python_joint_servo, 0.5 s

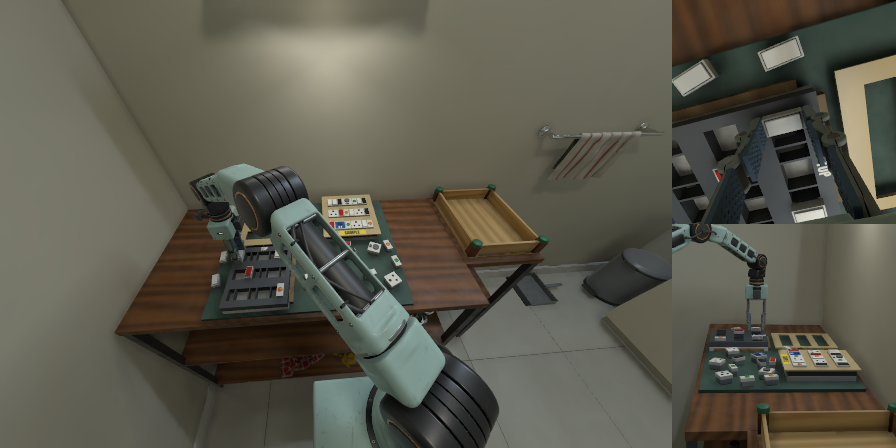R joints -38 61 6 56 -6 62 -46, 525 435 77, 1 0 -100, 100 1 1, 43. Torso joints 421. Base. Camera 1 128 710, 71 -5 -70, -8 -100 0
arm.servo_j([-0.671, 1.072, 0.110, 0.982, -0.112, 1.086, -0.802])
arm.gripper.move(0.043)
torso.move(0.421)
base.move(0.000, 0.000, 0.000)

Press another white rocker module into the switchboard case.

arm.servo_j([-0.671, 1.072, 0.111, 0.981, -0.112, 1.091, -0.802])
arm.gripper.move(0.057)
